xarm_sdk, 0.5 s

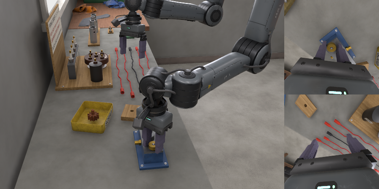R 459 -46 1030, 2 15 -99, 80 -60 -7, 94. L 370 417 924, 0 0 -100, 79 -62 0, 35. Base. Camera 385 1055 1465, 3 -87 -50, -100 -3 0
right.set_servo_cartesian([459.4, -46.3, 1029.9, -175.9, -7.7, 52.7])
right.set_gripper_position(850)
left.set_servo_cartesian([369.9, 416.9, 923.6, 179.7, 0.1, 51.9])
left.set_gripper_position(315)
base.move(0.0, 0.0, 0.0)

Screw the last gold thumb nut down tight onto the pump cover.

right.set_servo_cartesian([459.5, -46.4, 1029.6, -175.9, -7.7, 52.7])
left.set_servo_cartesian([369.3, 416.3, 923.7, 180.2, 0.2, 114.8])
base.move(-0.1, 0.1, 0.0)
